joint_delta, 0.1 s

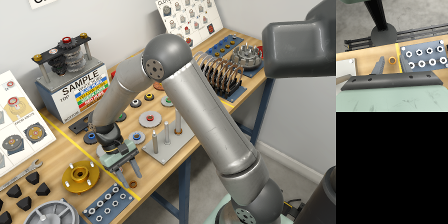R joints -3 35 9 111 3 63 13, 402 90 35, -50 4 -87, 8 100 0, 43. Torso joints 547. Base. Camera -32 361 816, 49 -52 -70, -75 -66 -3

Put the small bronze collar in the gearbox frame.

R499516498501499484499500
